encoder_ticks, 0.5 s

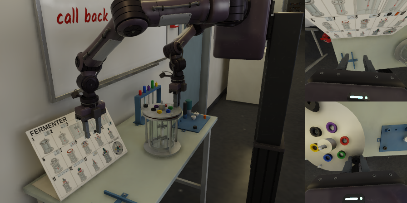R joints 72 31 -107 110 -70 -24 -11, 337 -91 236, 0 0 -100, -4 -100 0, 23. L joints 88 43 -124 71 -55 10 -76, 537 349 239, 0 0 -100, -29 -96 0, 44. Torso joints 941. Base. Camera -51 1050 691, 39 -85 -34, -91 -41 -2
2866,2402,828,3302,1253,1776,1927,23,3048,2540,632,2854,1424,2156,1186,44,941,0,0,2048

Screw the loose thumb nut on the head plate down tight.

2840,2408,858,3297,1234,1765,2195,0,3048,2539,632,2852,1423,2157,1185,44,941,0,0,2048
